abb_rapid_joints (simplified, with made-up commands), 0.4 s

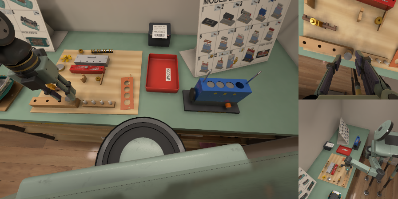R joints -110 104 69 122 67 100 -22, 484 264 83, 0 0 -100, 9 -100 0, 40. Torso joints 557. Base. Head -8 61. Camera 221 -9 449, 48 -7 -88, -15 -99 0
MoveAbsJ [-110.1,103.7,68.6,122.4,66.6,99.8,-22.1], v10, fine, tool0;
g_MoveTo 39.9;
Set_torso [557.5];
Set_base [0.0,0.0,0.0];
Set_head [-8.3,61.2];

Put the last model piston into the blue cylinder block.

MoveAbsJ [-110.2,102.8,69.9,123.4,68.0,98.9,-22.3], v40, fine, tool0;
Set_base [0.0,0.1,0.0];
